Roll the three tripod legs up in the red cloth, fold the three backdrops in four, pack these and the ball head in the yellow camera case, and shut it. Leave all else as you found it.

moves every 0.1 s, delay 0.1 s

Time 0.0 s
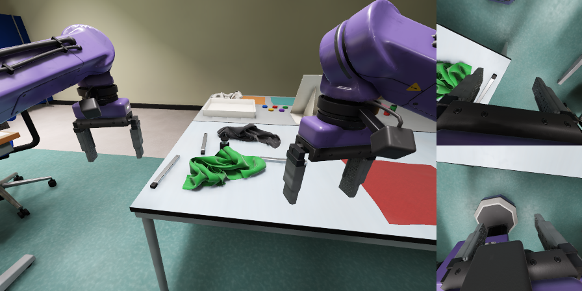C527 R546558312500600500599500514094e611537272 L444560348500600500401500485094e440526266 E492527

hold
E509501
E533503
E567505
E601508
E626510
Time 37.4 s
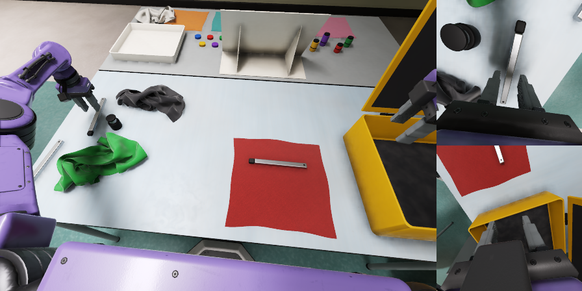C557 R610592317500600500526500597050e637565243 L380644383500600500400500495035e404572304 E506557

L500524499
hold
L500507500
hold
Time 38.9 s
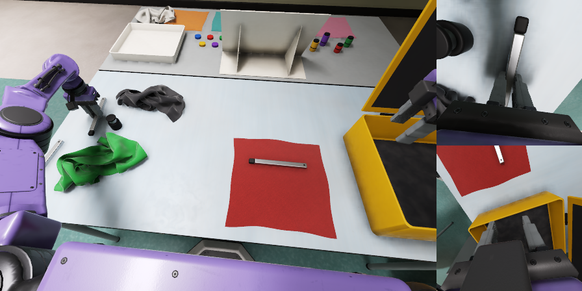C557 R610592317500600500526500597050e637565243 L380652383500600500400500495017e407578305 E506557

L501462496e481475489
L505450494500503500500
L511445490500505500500
L524446485500509500500
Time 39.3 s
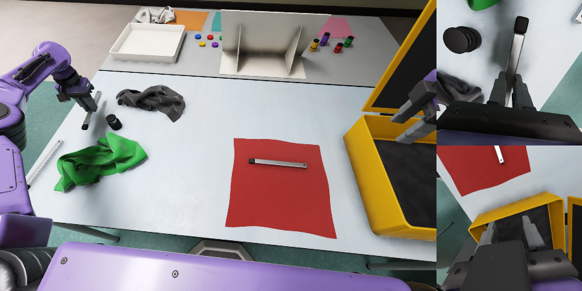C557 R610592317500600500526500597050e637565243 L380640382500600500400500497017e401570302 E506557

L536451480499511500500
L545466477499514500500
L549481476499516500500
L551493476499518499500e486491482
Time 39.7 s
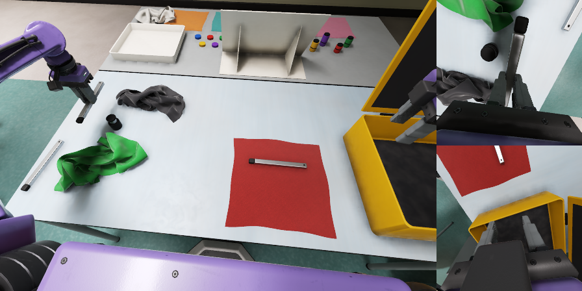C557 R610592317500600500526500597050e637565243 L391625376499600501400499509017e393558294 E506557

L553499476499519499500e489496486
L555500476499519499500e492497489
L557501475499520499500e495496493
L560500475499520499500e498496496
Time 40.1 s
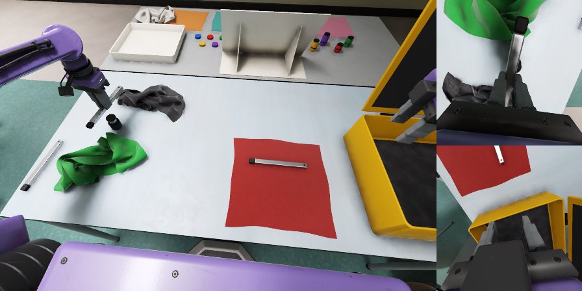C557 R610592317500600500526500597050e637565243 L408624368500600500404499529017e389555288 E506557

L561501474499520500500
L563501474500519500500
L564501474500519500500
L565502474500520499500
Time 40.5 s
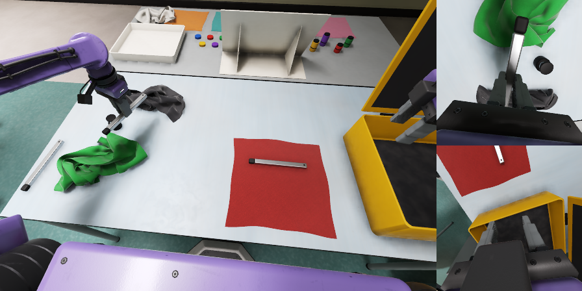C557 R610592317500600500526500597050e637565243 L428625360499600500413499550017e389554287 E506557

L565502474499520499500e515494514
L565502475499520499500e518494516
L565502476499519499500e522494519
L564502477500519499500e526492520
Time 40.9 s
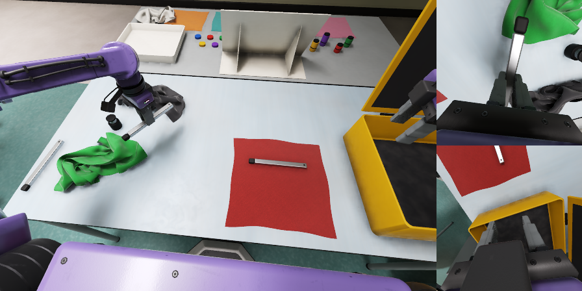C557 R610592317500600500526500597050e637565243 L449625352499600500426500568017e393551291 E506557

L563501478500519500500e529492521
L563501479500519500500e532493522
L562502479500518500500e535494522
L563503479500517499500e538496522
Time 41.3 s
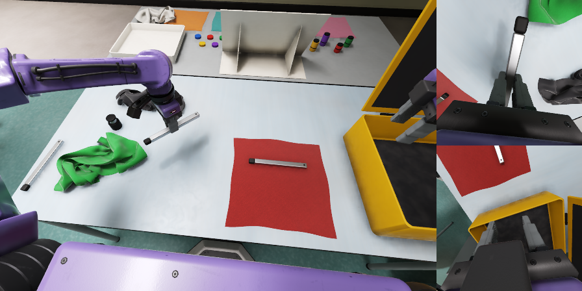C557 R610592317500600500526499597050e637565243 L469626345499600500442499582017e402548298 E506557

L563504479500517499500e540497521
L564505479499516499500e544499521
L564505480500516499500e547501520
L565506480500516499500e550503518
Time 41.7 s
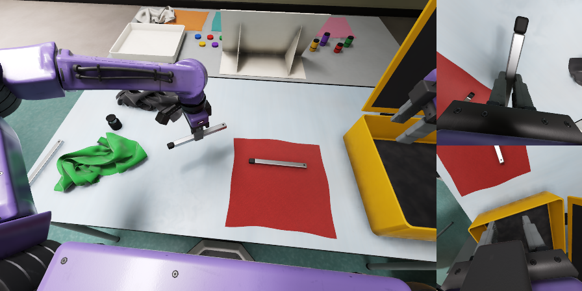C557 R610592317500600500526500597050e637565243 L490627338499600500459500591017e415547305 E506557

L565507480500516499500e552505516
L565509481500517499500e553507513
L564510481500517499500e555511511
L563511483500517499500e555514508
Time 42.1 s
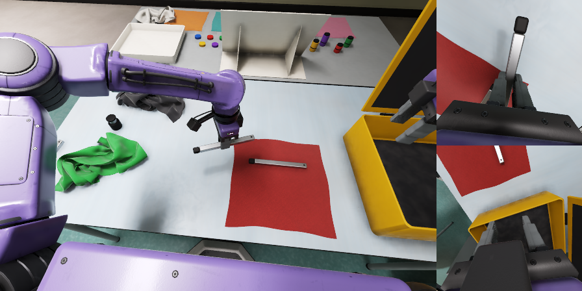C557 R610592317500600500526500597050e637565243 L511630332499600499476500597017e432548310 E506557

L562512484500516499500e555516505
L560513486500516499500e554519502
L559514487501516499500e554522499
L557516489501515499500
